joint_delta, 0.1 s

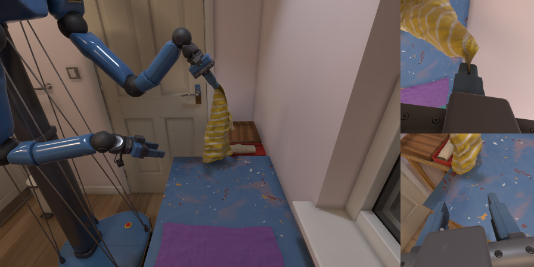R joints -13 -22 117 30 -40 -35, 451 -58 1022, 71 49 -50, 57 -82 0, 59. L joints -16 40 95 -9 -102 98, 697 78 1253, 56 1 -83, 83 -5 56, 2. Torso joints 833. Base. Camera 687 -785 1504, -7 87 -48, 100 5 -5

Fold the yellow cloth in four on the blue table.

L504518467504521417501 B500500500
